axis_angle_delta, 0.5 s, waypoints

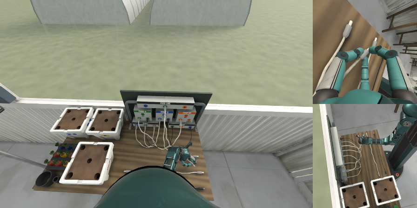R 303 -286 808, -38 -60 -71, -92 16 35, 17, tips 0 -12 154, 17 10 153, -15 9 151. Base. Camera 108 -8 1694, 67 -7 -74, -10 -100 0

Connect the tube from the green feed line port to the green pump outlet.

position: 0.0 0.0 1.5; rotation: -0.19 0.88 -0.43 0.2; gripper: 0.2; thumb: 0.0 0.8 -0.4; index: 0.1 0.0 0.0; middle: 0.9 -0.5 -0.4
base: 0.0 0.0 0.0
